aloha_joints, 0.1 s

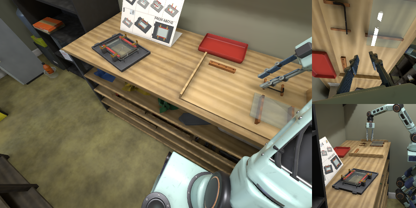R joints -4 27 -26 86 30 78 39, 533 -43 994, -1 33 -94, -93 -35 -11, 40. Torso joints 271. Base. Head 30 58. Camera -21 170 1392, 46 27 -85, 51 -86 0
[-0.064, 0.477, -0.453, 1.507, 0.526, 1.366, 0.686, 0.29, 0.271, 0.000, 0.000, 0.000, 0.530, 1.014]

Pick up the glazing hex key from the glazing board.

[0.072, 0.643, -0.466, 1.290, 0.616, 1.482, 0.772, 0.29, 0.271, 0.000, 0.000, 0.000, 0.530, 1.014]
